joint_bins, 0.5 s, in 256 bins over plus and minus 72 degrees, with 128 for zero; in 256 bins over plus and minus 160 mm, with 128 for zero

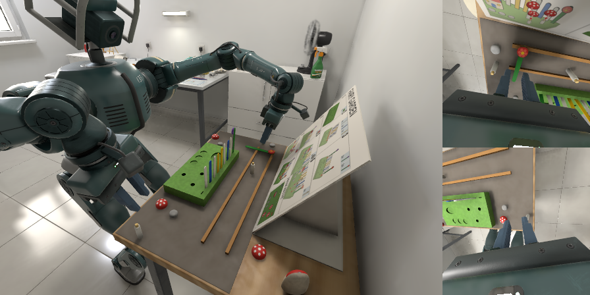R joints 126 69 -108 115 -66 84 -142, 400 -262 131, 10 26 -96, 15 -96 -24, 24. L joints 111 26 -120 65 -56 93 -150, 532 203 61, -25 -1 -97, -2 -100 2, 24. Torso joints 234. Base. Camera 671 -448 432, -37 76 -54, 90 44 0

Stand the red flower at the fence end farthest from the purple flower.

128 128 128 128 128 128 128 56 125 125 128 122 128 130 127 56 128 128 128 128
